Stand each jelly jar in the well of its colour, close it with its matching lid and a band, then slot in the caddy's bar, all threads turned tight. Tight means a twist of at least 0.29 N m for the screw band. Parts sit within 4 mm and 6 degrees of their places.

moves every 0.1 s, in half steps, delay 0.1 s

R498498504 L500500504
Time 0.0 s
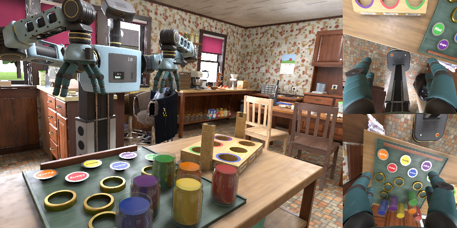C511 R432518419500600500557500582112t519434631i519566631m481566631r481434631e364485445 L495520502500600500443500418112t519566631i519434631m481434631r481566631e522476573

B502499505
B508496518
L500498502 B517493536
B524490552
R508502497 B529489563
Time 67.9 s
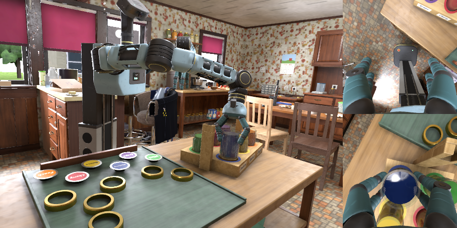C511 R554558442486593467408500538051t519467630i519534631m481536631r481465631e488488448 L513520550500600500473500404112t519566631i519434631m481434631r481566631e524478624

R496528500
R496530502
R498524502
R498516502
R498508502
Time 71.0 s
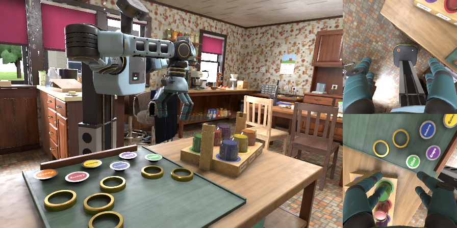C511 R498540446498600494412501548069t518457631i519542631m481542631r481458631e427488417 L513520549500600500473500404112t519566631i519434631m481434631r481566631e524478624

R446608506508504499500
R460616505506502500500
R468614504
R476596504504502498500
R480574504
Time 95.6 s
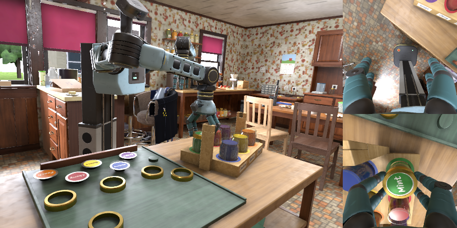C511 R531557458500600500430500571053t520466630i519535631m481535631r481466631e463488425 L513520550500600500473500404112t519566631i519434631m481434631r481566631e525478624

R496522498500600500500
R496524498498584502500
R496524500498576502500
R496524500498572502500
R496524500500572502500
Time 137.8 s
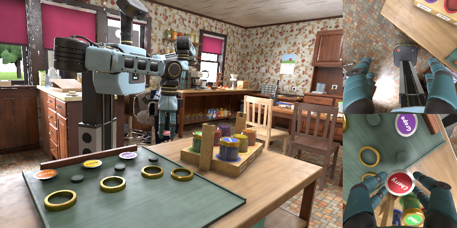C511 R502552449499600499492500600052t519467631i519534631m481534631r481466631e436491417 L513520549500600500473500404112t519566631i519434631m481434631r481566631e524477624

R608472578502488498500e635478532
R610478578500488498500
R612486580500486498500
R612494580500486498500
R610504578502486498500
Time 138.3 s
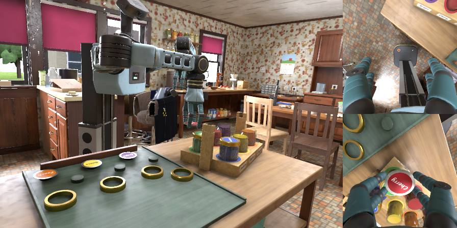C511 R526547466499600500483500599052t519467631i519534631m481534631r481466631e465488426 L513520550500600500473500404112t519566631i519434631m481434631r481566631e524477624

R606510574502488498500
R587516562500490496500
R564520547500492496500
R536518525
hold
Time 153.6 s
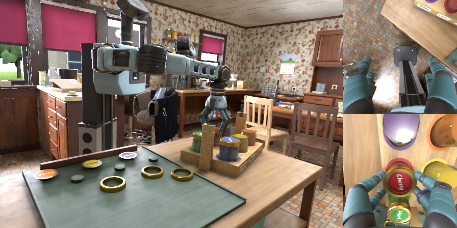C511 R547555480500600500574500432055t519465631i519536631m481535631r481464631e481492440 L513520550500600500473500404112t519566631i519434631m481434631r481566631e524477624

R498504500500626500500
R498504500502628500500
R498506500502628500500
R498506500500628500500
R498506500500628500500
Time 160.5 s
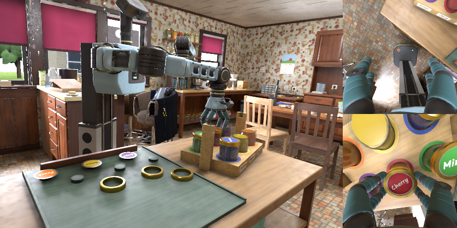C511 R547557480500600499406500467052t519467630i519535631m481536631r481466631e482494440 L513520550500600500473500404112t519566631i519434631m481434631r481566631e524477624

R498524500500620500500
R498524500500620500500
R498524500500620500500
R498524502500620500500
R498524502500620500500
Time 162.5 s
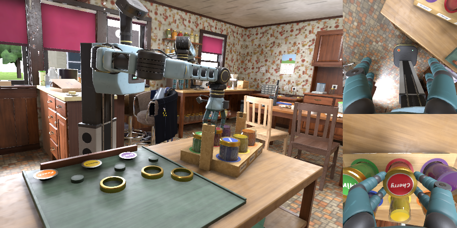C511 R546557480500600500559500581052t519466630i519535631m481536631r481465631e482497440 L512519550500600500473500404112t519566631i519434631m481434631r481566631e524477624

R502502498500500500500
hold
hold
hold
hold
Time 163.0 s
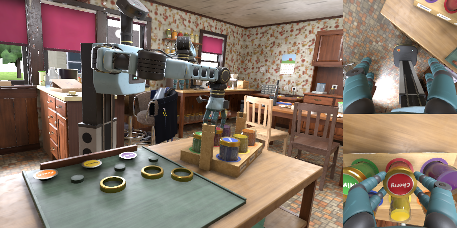C511 R547557480500600500559500581052t519466630i519535631m481536631r481465631e481497440 L513520550500600500473500404112t519566631i519434631m481434631r481566631e524477624

R500502500t499530490i500454480m500453480r500546480
R500498498t500514497i500477495m500477495r500523495
R500496498t500499500i500501500m500501500r500499500
R500490498t500497500i500503500m500503500r500497500
R496472496t500496500i500504500m500504500r500496500
R487456491t499494500i500506500m500506500r500494500
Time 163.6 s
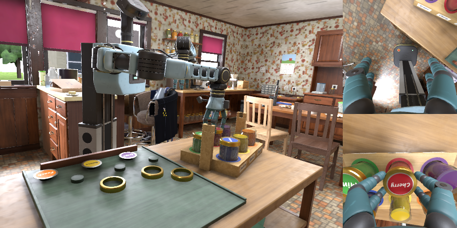C511 R547556480500600500559500581059t520463630i519538631m481539631r481462631e481496440 L513520550500600500473500404112t519566631i519434631m481434631r481566631e524477624

R466446475500498500500t499494501i500505500m500504500
R445448456t499496501i500503500m500502500r500497500
R421458436500496500500
R406472425500496500500m500499500
R396488422500494502500t500501500
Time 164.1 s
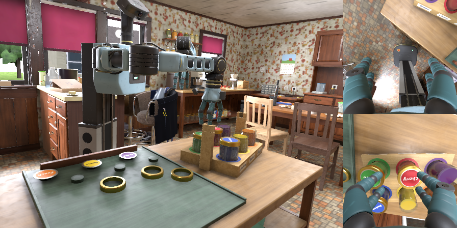C511 R539547473501600500558499581069t519457631i519543631m481543631r481458631e474492432 L513520550500600500473500404112t519566631i519434631m481434631r481566631e524477624

R392498424500494502500
R388508426500494502500
R388514428500494502500
R387518432
R385520435500494502500
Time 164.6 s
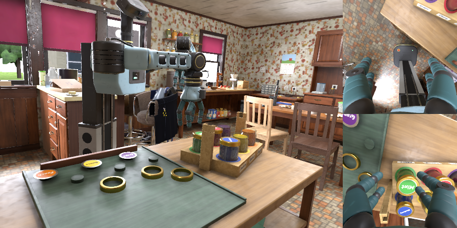C511 R514547455501600500554499584068t519458631i519543631m481542631r481458631e443493418 L513520550500600500473500404112t519566631i519434631m481434631r481566631e524477624

R383526439
R383532443498494502500
R384538447
R382538451498494504500
R382540453500494502500
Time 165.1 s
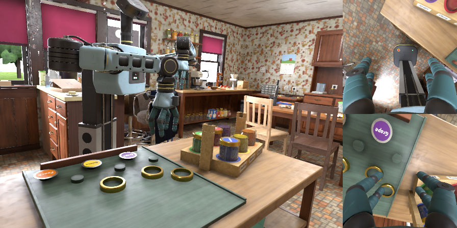C511 R490553442501600500551499586068t519458631i519543631m481542631r481458631e414492418 L513520549500600500473500404112t519566631i519434631m481434631r481566631e524477624

R380538457500494502500e373490546
R381538459500496502500
R379538463500496502500
R379538465500496502500
R379538469498494502500e404474582
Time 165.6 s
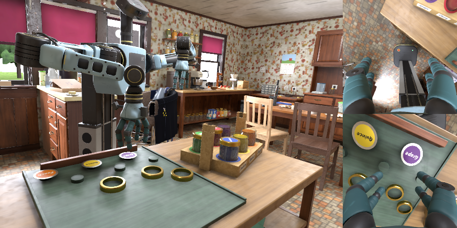C511 R464562433501600501548499588068t519458631i519543631m481542631r481458631e387488432 L513520549500600500473500404112t519566631i519434631m481434631r481566631e524477624

R380536473e414476587
R384534477498496500500
R402532481500496500500
R427526487
R457518493500498502500
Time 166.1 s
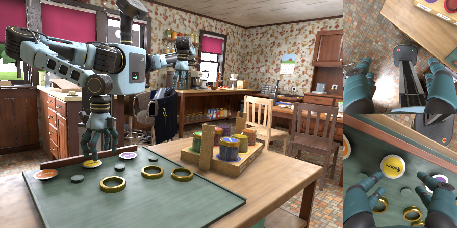C511 R442569427501600500545499589068t519458631i519543631m481542631r481458631e374484446 L513520549500600500473500404112t519566631i519434631m481434631r481566631e524477624

hold
hold
hold
hold
hold
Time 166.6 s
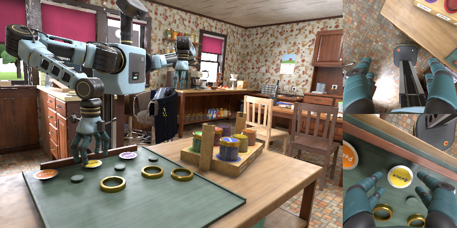C511 R436571426500600500544500590068t519458631i519543631m481542631r481458631e372482449 L513520549500600500473500404112t519566631i519434631m481434631r481566631e524477624

hold
R500498502
R500498504
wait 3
R498508502
R498518502
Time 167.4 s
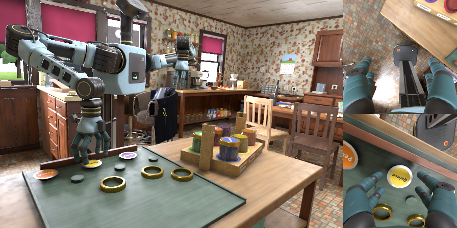C511 R437571427500600500544500590068t519458631i519543631m481542631r481458631e372482449 L513520549500600500473500404112t519566631i519434631m481434631r481566631e524477624

R498528502
R500528502
R500524502
R500516502
R498508502
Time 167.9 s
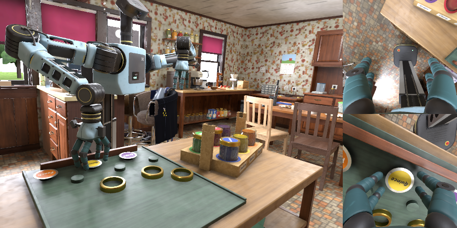C511 R437577427500600500544500590068t519458631i519543631m481542631r481458631e374483446 L513520549500600500473500404112t519566631i519434631m481434631r481566631e524477624

hold
R498500502
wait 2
R498498502498498500500t500511500i500489500m500489500r500511500
R498498502498496500500t500502500i500498500m500498500r500502500
R498498502500494500500t500504500i500496500m500496500r500504500
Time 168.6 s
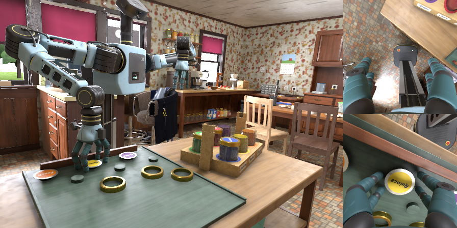C511 R437577427500600500544500590060t519463631i519539631m481538631r481462631e374483446 L513520549500600500473500404112t519566631i519434631m481434631r481566631e524477624

R500498502500494500500t500505500i500495500m500495500r500505500
R500500502500494500500t500505500i500495500m500495500r500505500
R498500502500494500500t500505500i500495500m500495500r500505500
R498498502500492500500t500501500i500499500m500498500r500501500e494504504
R498496502500490500500
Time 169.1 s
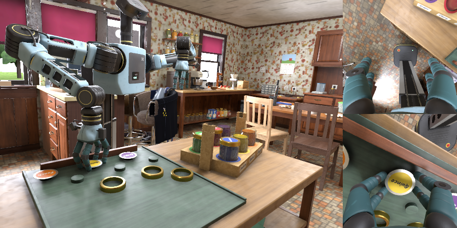C511 R437578427500600500539500592052t519467631i519535631m481535631r481466631e374483446 L513520549500600500473500404112t519566631i519434631m481434631r481566631e524477624

R500484502i500499500
R504472502
R522466498
R546466497
R576466492
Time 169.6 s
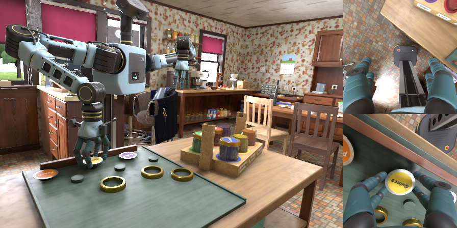C511 R438574426500600500536500593053t519466631i519535631m481535631r481466631e374483447 L513520549500600500473500404112t519566631i519434631m481434631r481566631e524477624

R598464491e555532432
R611464488
R617464487
R618464489
R612466490
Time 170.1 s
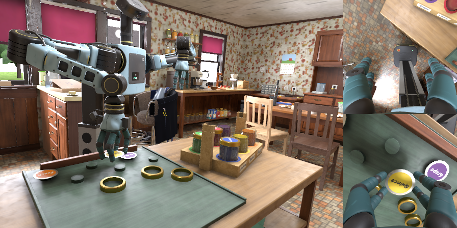C511 R461566423499600500536500593053t519466631i519535631m481535631r481466631e390489429 L513520549500600500473500404112t519566631i519434631m481434631r481566631e524477624

R594470493
R572476495
R542486499
R518492501
hold
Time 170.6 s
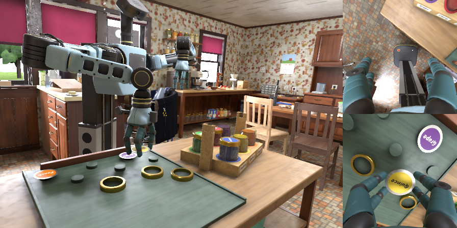C511 R478561422499600500536500593053t519466631i519535631m481535631r481466631e403491422 L513520549500600500473500404112t519566631i519434631m481434631r481566631e524477624

hold
hold
B500501500
B503506494
B510516485
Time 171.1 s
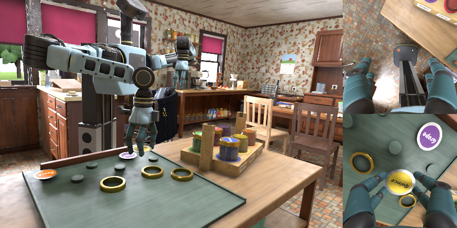C511 R478561422500600500536500593053t519466631i519535631m481535631r481466631e403491423 L513520549500600500473500404112t519566631i519434631m481434631r481566631e525477624

B517528473
B523539463
B528547455
B533552450
B535555448
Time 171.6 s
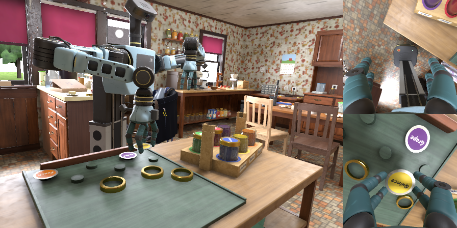C511 R478560431500600500547500588053t519466631i519535631m481535631r481466631e404491443 L529520554500600500461500408112t519566631i519434631m481434631r481566631e553478627

B534555447
B532552449
B529547454
B525539462
B518530471
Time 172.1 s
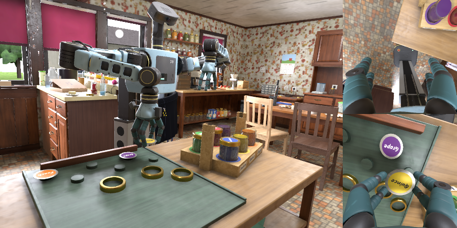C511 R481561443500600500561500579053t519466631i519535631m481535631r481466631e409491465 L551520556500600500446500416112t519566631i519434631m481434631r481566631e583477624

B511519482
hold
hold
hold
hold
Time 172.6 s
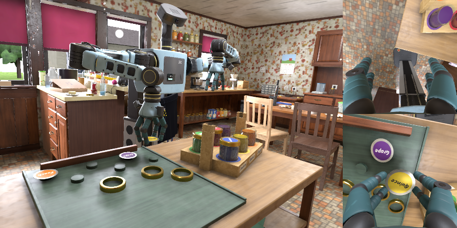C511 R482561447500600500566500575053t519466631i519535631m481535631r481466631e411491473 L558520556500600500442500419112t519566631i519434631m481434631r481566631e594477622

hold
hold
hold
hold
hold
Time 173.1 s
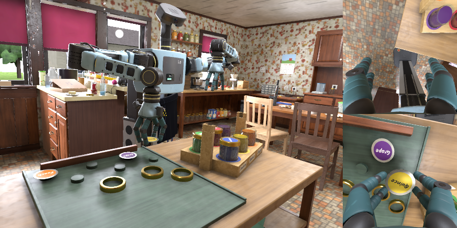C511 R482561447500600500566500576053t519466631i519535631m481535631r481466631e411491473 L559520555500600500442500419112t519566631i519434631m481434631r481566631e594477622

hold
hold
hold
R502496504
R510480505500496500500
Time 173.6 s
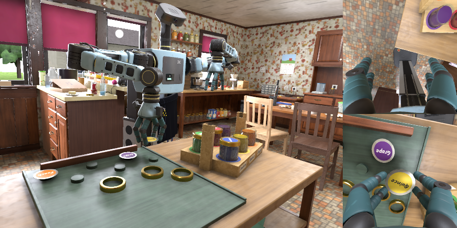C511 R482561447500600500566500576053t519466631i519535631m481535631r481466631e411491473 L558520555500600500442500419112t519566631i519434631m481434631r481566631e594477622

R527462508500488500500
R557446514500476500500
R586438520500466500500
R606432522500458500500
R612432524500456500500
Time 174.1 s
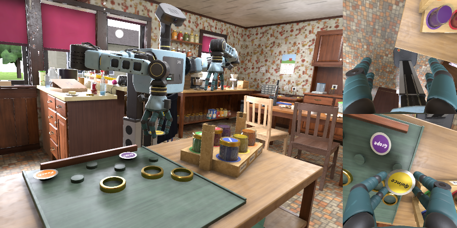C511 R492552449500600500554500584053t519466631i519535631m481535631r481466631e421492466 L558520555500600500442500419112t519566631i519434631m481434631r481566631e594477622

R614438525500454500500
R614448525500454498500
R616464525500452498500
R616478525500452498500
R616492527500452498500e617498479
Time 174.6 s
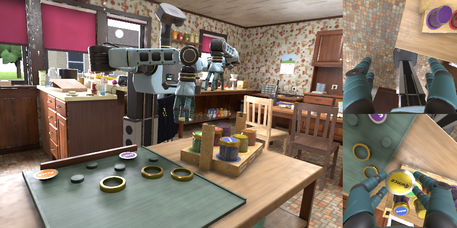C511 R515541453499600500525500597053t519466631i519535631m481535631r481466631e439492457 L558520555500600500442500419112t519566631i519434631m481434631r481566631e594477621

R616502525500454498500e615498487
R614512525498454498500e614498497
R614522525498454498500
R614528525498454498500
R614532523500454498500
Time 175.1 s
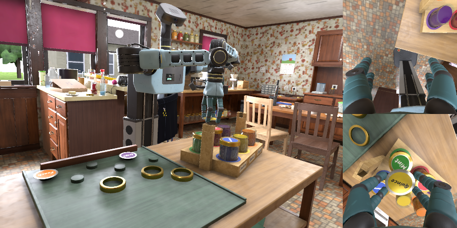C511 R543542458499600500487500599053t519466631i519535631m481535631r481466631e469493455 L558520555500600500442500419112t519566631i519434631m481434631r481566631e594477622

R614534523500454498500
R608534522500456496500
R590532519498462496500
R567528515498472496500
R539518507498484498500
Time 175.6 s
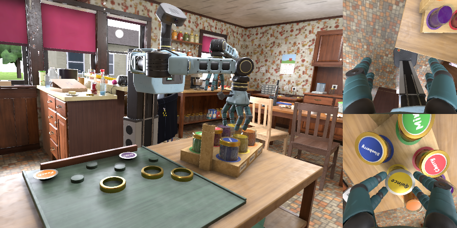C511 R566549463499600501456499590053t519466631i519535631m481535631r481466631e491495463 L559520556500600500442500419112t519566631i519434631m481434631r481566631e594477622

hold
hold
hold
R498500500500500498500
R498502500
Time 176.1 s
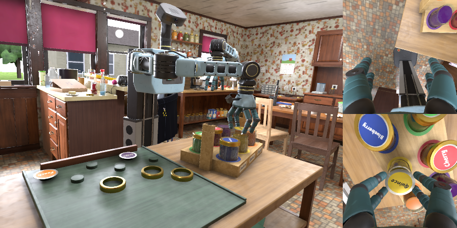C511 R569551463500600500452500588053t519466631i519535631m481535631r481466631e493496464 L558520556500600500442500419112t519566631i519434631m481434631r481566631e594477622

R498508500
R498516500
R498522500
R498522500
R496518500
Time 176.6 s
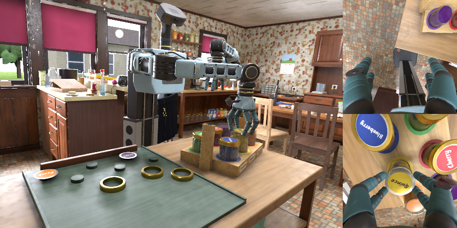C511 R570554463500600500452500587053t519466631i519535631m481535631r481466631e493497464 L559520556500600500442500419112t519566631i519434631m481434631r481566631e594477622

R496512502
R498506502
R498502502
hold
hold
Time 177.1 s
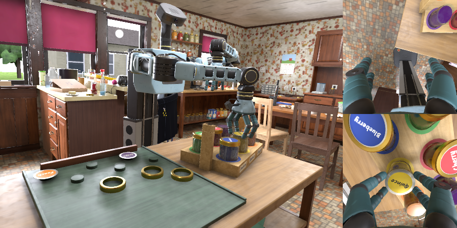C511 R569556463500600500452500588053t519466631i519535631m481535631r481466631e493498464 L559520556500600500442500419112t519566631i519434631m481434631r481566631e594477622

hold
hold
R496498500
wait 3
R498502502m500499500
Ri500499500
R498498502t500499500i500501500m500501500r500499500
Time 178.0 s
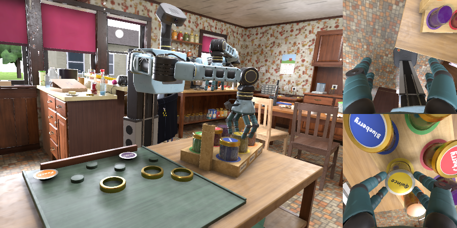C511 R569556463500600500452500588053t519466631i519535631m481535631r481466631e492498464 L559520556500600500442500419112t519566631i519434631m481434631r481566631e594477622

R496490500500498500500t500496500i500504500m500504500r500496500
R490472495500488500500t500494500i500506500m500506500r500494500
R481452487500474500500t500490500i500509500m500509500r500491500
R466430476500454500500i500507500
R453418465500436500500
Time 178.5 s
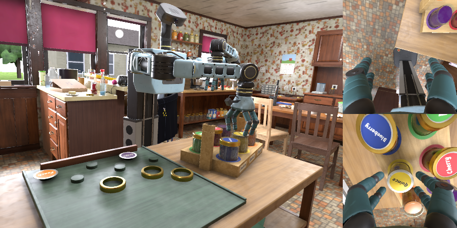C511 R567550461500600500441500580069t519457631i519543631m481542631r481458631e490495462 L559520556500600500442500419112t519566631i519434631m481434631r481566631e594477622

R443424456500416500500r500497500
R434440449500404500500
R428462445500396500500
R426474443500394500500
R426486443500392500500
